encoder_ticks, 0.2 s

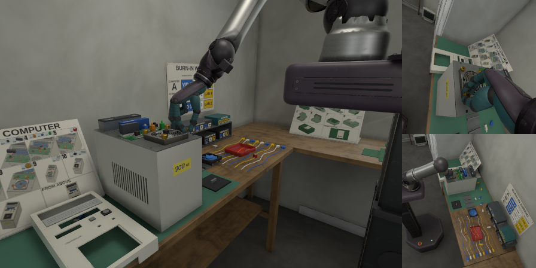R joints 29 53 47 127 21 -10 -82, 408 173 273, 0 0 -100, 53 85 0, 8, tips 16 33 124, 23 54 125, 5 56 125, -10 43 56, -22 42 51. Torso joints 893. Base. Camera -26 614 422, 63 -73 -26, -76 -65 0
2373,2646,2578,3489,2290,1930,1115,8,16,33,124,23,54,125,5,56,125,-10,43,56,-22,42,51,893,0,0,2048

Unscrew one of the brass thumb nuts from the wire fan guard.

2363,2677,2556,3332,2092,2325,936,0,14,46,120,23,52,124,5,51,122,-10,43,55,-21,41,51,893,0,0,2048
